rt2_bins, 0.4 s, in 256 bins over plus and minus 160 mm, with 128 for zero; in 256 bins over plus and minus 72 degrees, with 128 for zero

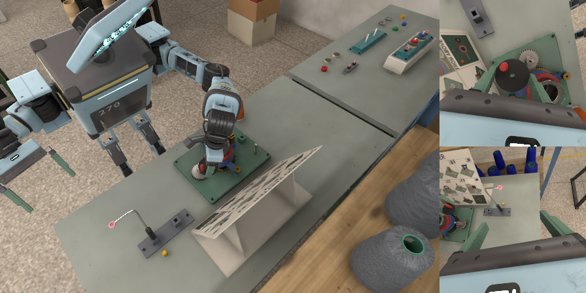R 499 -336 1177, 68 16 -71, 23 -97 0, 110. L 609 70 1002, -15 -20 -97, -81 58 0, 67. Base. Camera 1043 -213 1750, -49 38 -78, 66 75 -4

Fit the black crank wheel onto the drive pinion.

0 128 128 128 128 128 128 0 129 125 100 128 128 115 122 128 128 128
